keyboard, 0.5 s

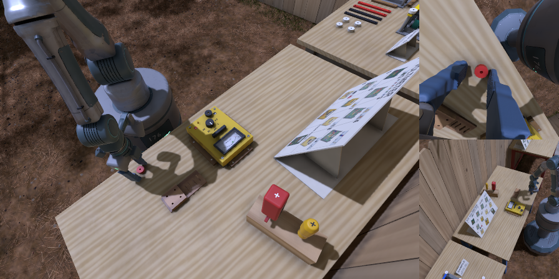R -329 671 351, 3 99 11, 22 -12 97, 43. Base. Camera 697, -11 84 54, 99 13 0

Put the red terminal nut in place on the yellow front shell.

> f14
